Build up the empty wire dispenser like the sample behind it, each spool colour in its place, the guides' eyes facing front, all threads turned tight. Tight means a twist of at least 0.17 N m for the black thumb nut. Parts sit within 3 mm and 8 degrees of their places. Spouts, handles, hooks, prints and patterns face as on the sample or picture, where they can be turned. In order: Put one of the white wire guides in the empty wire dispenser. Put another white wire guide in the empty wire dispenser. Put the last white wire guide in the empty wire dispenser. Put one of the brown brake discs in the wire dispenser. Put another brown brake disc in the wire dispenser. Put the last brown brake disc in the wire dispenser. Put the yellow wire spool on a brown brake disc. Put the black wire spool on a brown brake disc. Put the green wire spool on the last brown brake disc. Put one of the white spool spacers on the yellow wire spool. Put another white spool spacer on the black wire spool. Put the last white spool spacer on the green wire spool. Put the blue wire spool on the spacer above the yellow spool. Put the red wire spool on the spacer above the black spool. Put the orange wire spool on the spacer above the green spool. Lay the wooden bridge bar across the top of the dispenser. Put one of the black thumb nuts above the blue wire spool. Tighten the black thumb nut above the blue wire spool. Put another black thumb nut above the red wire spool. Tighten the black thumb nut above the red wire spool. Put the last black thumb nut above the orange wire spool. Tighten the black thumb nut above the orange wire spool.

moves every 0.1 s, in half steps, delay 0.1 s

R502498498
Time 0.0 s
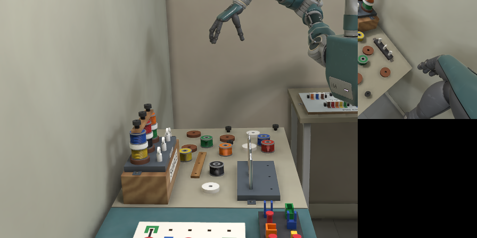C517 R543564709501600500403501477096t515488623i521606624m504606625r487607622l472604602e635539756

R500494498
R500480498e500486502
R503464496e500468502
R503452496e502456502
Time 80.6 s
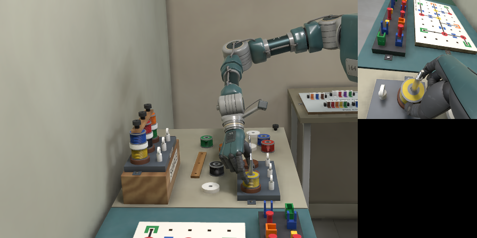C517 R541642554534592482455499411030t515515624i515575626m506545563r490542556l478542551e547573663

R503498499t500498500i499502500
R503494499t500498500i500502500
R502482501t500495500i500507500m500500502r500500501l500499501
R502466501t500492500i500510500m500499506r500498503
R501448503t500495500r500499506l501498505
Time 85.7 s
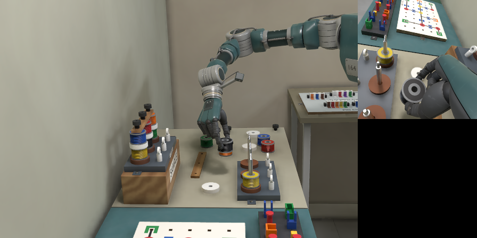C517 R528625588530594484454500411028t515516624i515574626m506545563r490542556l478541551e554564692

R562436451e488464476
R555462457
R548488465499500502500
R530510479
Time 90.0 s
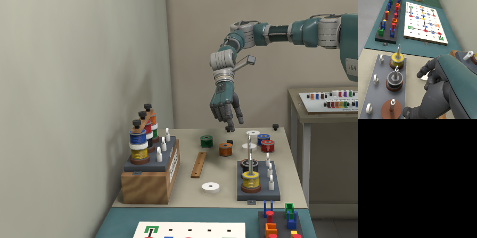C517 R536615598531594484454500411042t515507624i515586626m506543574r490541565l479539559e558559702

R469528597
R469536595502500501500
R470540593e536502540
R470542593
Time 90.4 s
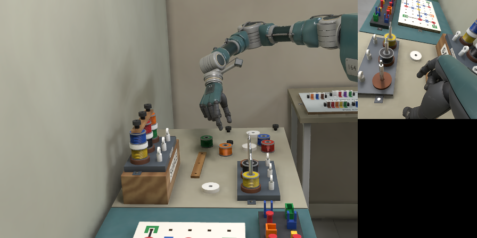C517 R529622619531594484454500411042t515507624i515586626m506543574r490540566l479539559e568561714

R470542593
R470544593
R471542592
R471540590
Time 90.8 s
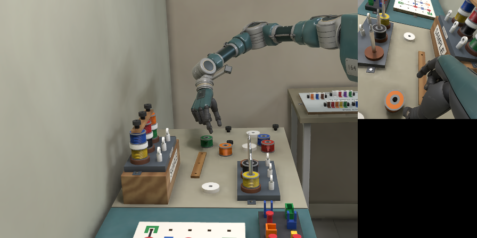C517 R522631639531594484454500411042t515507624i515586626m506543574r490540566l479539559e574562720

R474540584501498503500
R477534570
R483530555
R490528532
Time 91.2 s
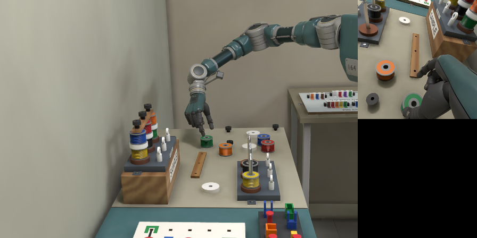C517 R516639656530594484455500411042t515507624i515586626m506543574r490540566l479539559e577564722

R498526512
R502516501
hold
hold
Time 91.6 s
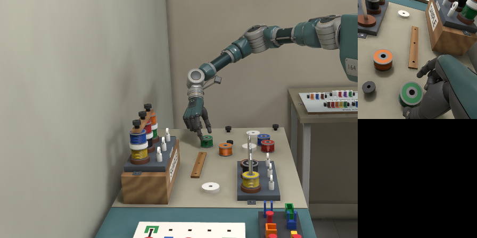C517 R515644659530594485455500411042t515507624i515586626m506543574r490540566l479539559e576566721

hold
R503510499t500504500i500496500e495498496
R503520497
R503522497t500504500
R504518500t500504500i500496500
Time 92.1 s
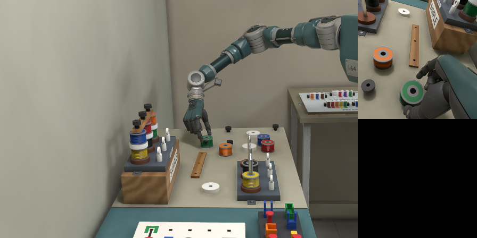C517 R515647659530594485455500411037t515510624i515582626m506543574r490540566l479539559e575566721

R504510500i500496500
Rt500503500i500495500
Rt500504500i500495500
Ri500494500
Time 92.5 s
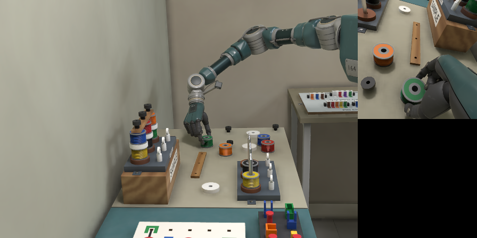C517 R516649659530594485455500411031t515514624i515578626m506543574r490540566l479539559e575567720

Rt500504500i500494500
Rt501503500
R503496497t501508499i501492498m500500498r500500498l500501499
R505484491t501514498i501487497m500500497r500500497l501500497
R509470482m500500497
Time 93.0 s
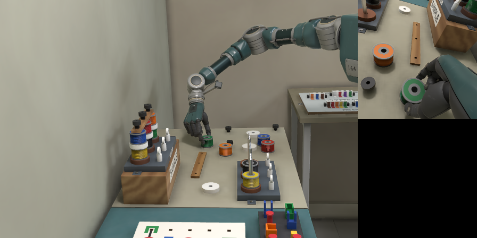C517 R516649659530594485455500411029t515515625i515575626m506543573r490540565l479539559e575567720

R520458465t501515498i502486498m500500497r500500497l501501497
R529450447m500500497r500500497l501501497
R536442430m500500497
R542438420m500500497r500500497l500500498
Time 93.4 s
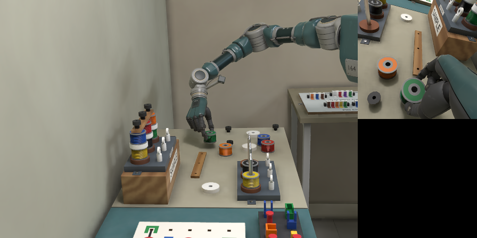C517 R519641652530594485455500411028t515516624i515574626m506544569r490540561l479540555e576564722

R544436414
R545436412m500500497r500501497l500500498e491484495
R548438411e484484487
R548440411
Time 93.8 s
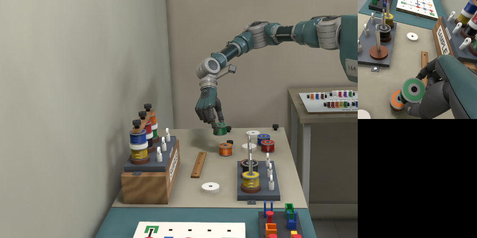C517 R528628635530594485455500411028t515516625i516574626m506544566r490540559l479540553e576562722

R548442411m500501498r500501499l500501499
R546442409
R546450409
R547460411m500501499r499501499l500501499e462490459
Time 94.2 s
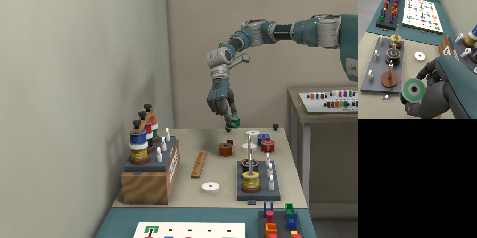C517 R537616616530594485455500411028t515516625i516574626m506544563r490542557l478541551e570559716

R543480422498502499500e465490458
R535500437
R522516459
R512522481
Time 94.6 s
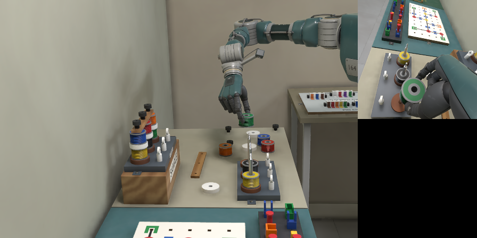C517 R545612599530594484454500411029t515516625i516574626m506545562r490542556l478542551e562558707

R506518496
hold
hold
hold
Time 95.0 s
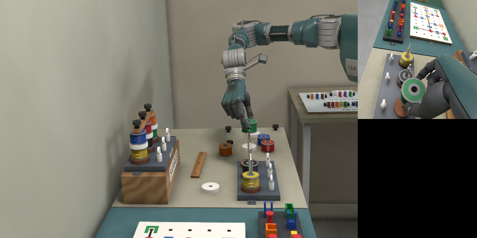C517 R547615597530594484454500411029t515516625i516574626m506545562r490542556l478542551e561559706

R501506498
R501512498501500498500
R501518498
R503522499
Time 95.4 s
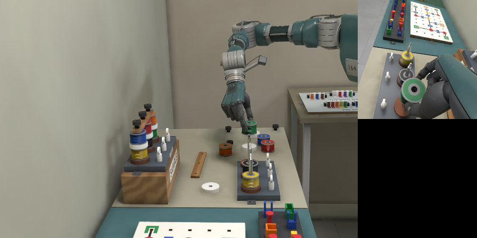C517 R546617597531594484454500411029t515516625i516574626m506545562r490542556l478542551e561560705

R503526499
R503526499
R503528499
R503536499
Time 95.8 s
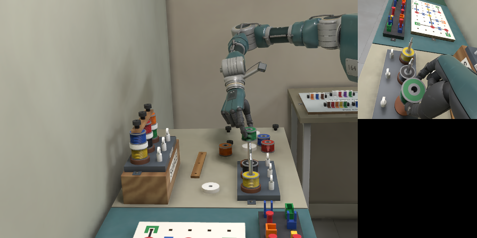C517 R546622597531594484454500411029t515516625i516574626m506545562r490542556l478542551e560562705

R503550499
R503560499
R503560499e495516490
R503554499
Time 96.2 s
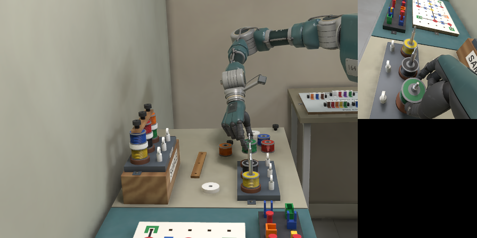C517 R546634597532594484454500411029t515516625i516574626m506545562r490542556l478542551e560566703

R503540499
R504528500
R503512499
hold
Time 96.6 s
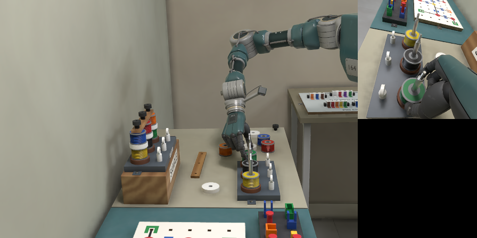C517 R546642596531594484454500411029t515516625i516574626m506545562r490542556l478542551e559569701

hold
Rt501511498i501490498
Rt500504500i500497500
R503498499t500499500i500501500
Rt500499500i500501500
Rt500498500i500502500
R504494500t500498500i500502500
R504480500t500494500i500507500m500499502r500499501l500499501
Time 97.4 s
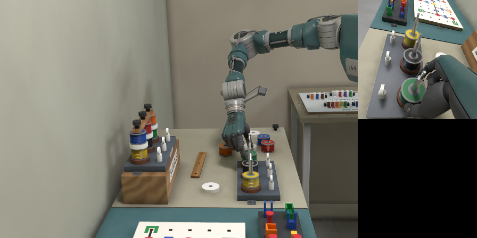C517 R546641597531594484454500411032t515514625i516577626m506545562r490542556l478542551e559569701

R503464499t500490500i500511500m500499505r501497503
R500444496t500493500m500499506r500498506l500499504
R495426492t500497500m500500506r500499505l501499503
R487414484m500500506l501499506
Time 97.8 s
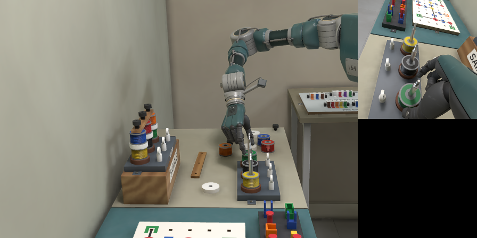C517 R546632596531594484454500411045t515505625i515587626m506544568r490540560l478540553e560566703

R476416473m500499505r500500502e487468484
R462442459r500500502l500499504
R451476449m500500502r500500502l500500502
R442514441r500500502
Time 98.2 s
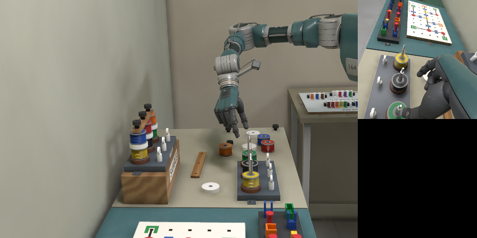C517 R539618590531594484454500411045t515506625i515588626m506543573r490540564l478539558e557561699

R436542439r500500502l501500501
R434560438499500502500
R438570439e479542417
R443572443e485544417
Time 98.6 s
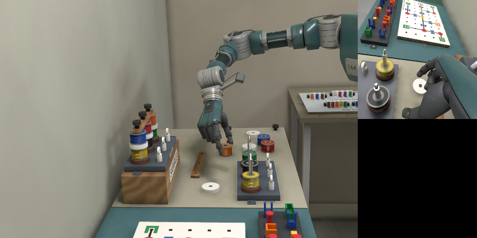C517 R525628577532594484455501411045t515506625i515588626m506544574r490540566l479539560e550566683

R448572447501500503500e491546417
R458568458
R471560469
R484548485
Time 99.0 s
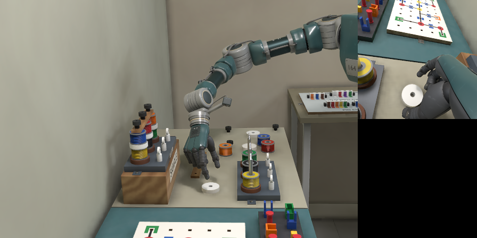C517 R514643567532594485455501411045t515506625i515588626m506544574r490540566l479539560e548575666

R496534494
R502518501
hold
R502500501
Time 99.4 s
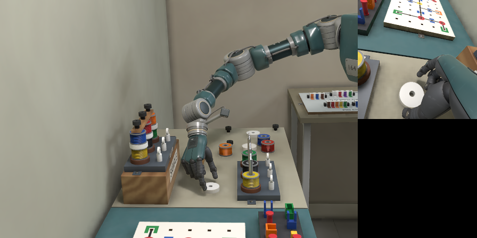C517 R513649566531594485455501411045t515506625i515588626m506544574r490540566l479539560e549581662

R503500499
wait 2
R503508499t500504500i500497500
R502516501499500502500
R504518501
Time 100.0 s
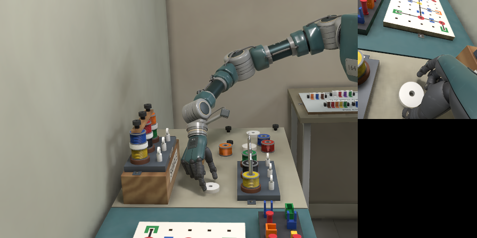C517 R513650566531594485455500411044t515506625i515587626m506544574r490540566l479539560e549581661

R504514500t500503500i500497500
Rt500503500
R503502499t500503500i500497500
Rt500503500i500497500
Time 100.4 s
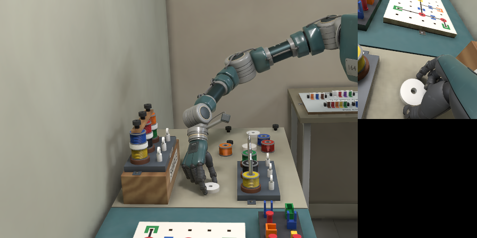C517 R513653566530594485455500411038t515511625i516584626m506544574r490540566l479539560e550583661

Rt500503500i500497500
Rt499503500i499496500
Rt499504500i499495500
R503498499i500495500
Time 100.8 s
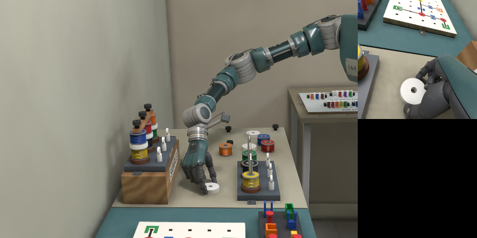C517 R513653566530594485455500411034t515513625i515580626m506544574r490540566l479539560e550583661

Rt500501500i501498500
Rt500506499i501494499m500500499r500500499l500500499
Rt501511499i501489498m500500497r500500497l500500497
Rt501514498i501487498l501500497
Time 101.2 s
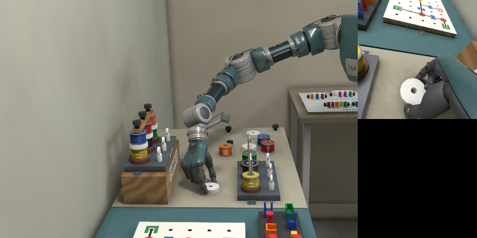C517 R513653566530594485455500411032t515513625i515578626m506544574r490540566l479539560e550583661

Rt501515498i501486498m500500497r500500497
Rm500500497r500500497l501501497
Rm500500497
R503494499m500500497r500500497l500500498
